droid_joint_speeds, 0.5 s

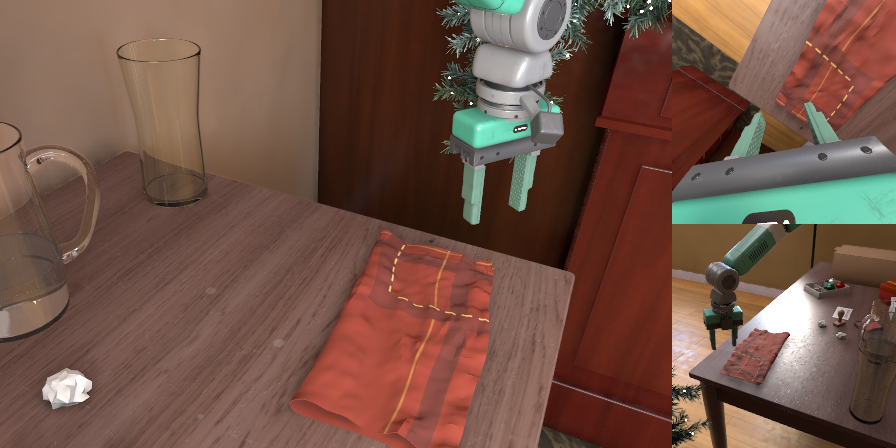R joints 15 72 -120 70 78 -54 -76, 510 186 107, 6 2 -100, -65 -76 -6, 56. Torso joints 338. Base. Camera 587 -455 463, -34 77 -54, 91 42 4

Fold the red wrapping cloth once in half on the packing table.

[0.35, 0.19, -0.04, 0.49, 0.00, -0.14, 0.07, 0.36, 0.001, 0.000, 0.000, 0.000]
